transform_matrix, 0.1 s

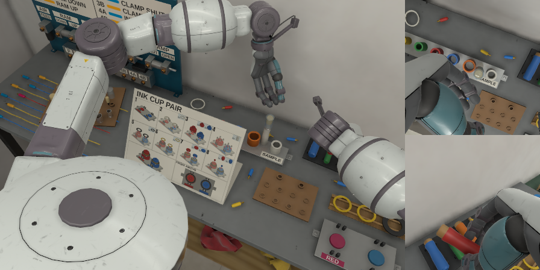R 807 -214 190, 27 27 -92, 64 -77 -4, 20, tips 22 38 153, 34 79 154, 9 77 155. L 775 -8 299, -40 -71 -58, -25 -52 81, 31, tips 22 -33 153, 34 -84 155, 9 -84 155. Base. Camera 40 -209 1059, 51 33 -80, 55 -84 1
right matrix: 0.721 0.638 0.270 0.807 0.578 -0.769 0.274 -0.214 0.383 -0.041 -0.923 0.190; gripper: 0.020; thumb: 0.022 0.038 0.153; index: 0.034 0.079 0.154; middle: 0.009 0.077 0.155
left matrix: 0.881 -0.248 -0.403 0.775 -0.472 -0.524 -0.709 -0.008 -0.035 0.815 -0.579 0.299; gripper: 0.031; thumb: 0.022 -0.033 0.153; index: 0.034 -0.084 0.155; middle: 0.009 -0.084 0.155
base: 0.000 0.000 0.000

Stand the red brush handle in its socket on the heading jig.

right matrix: 0.603 0.744 0.287 0.781 0.648 -0.667 0.366 -0.164 0.464 -0.035 -0.885 0.207; gripper: 0.005; thumb: 0.022 0.046 0.151; index: 0.033 0.076 0.153; middle: 0.009 0.072 0.153
left matrix: 0.881 -0.249 -0.402 0.775 -0.472 -0.524 -0.709 -0.008 -0.035 0.814 -0.579 0.298; thumb: 0.022 -0.032 0.153; middle: 0.009 -0.083 0.154
